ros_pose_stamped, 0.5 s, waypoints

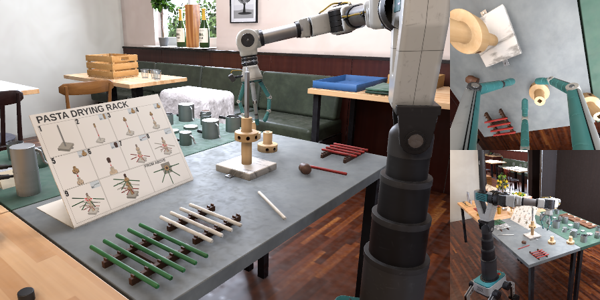R 468 -408 138, -15 4 -99, 23 -97 -7, 52, tips 0 -32 200, 28 16 200, -28 16 200. Base. Camera 172 1029 470, 27 -92 -29, -96 -28 -1
pose: {position: {x: 0.4684, y: -0.4078, z: 0.1376}, orientation: {x: -0.990, y: -0.117, z: 0.071, w: 0.029}}
gripper: {position: 0.0524}
thumb: {thumb_x: 0.0000, thumb_y: -0.0324, thumb_z: 0.1997}
index: {index_x: 0.0285, index_y: 0.0160, index_z: 0.1998}
middle: {middle_x: -0.0285, middle_y: 0.0161, middle_z: 0.1997}
base: {forward: 0.0000, left: 0.0000, turn_left: 0.000}

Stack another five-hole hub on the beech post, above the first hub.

pose: {position: {x: 0.4406, y: -0.4904, z: 0.0968}, orientation: {x: -0.993, y: -0.117, z: 0.002, w: -0.003}}
thumb: {thumb_x: 0.0000, thumb_y: -0.0324, thumb_z: 0.1998}
index: {index_x: 0.0283, index_y: 0.0161, index_z: 0.1999}
middle: {middle_x: -0.0281, middle_y: 0.0166, middle_z: 0.1989}
base: {forward: 0.0001, left: 0.0001, turn_left: 0.000}
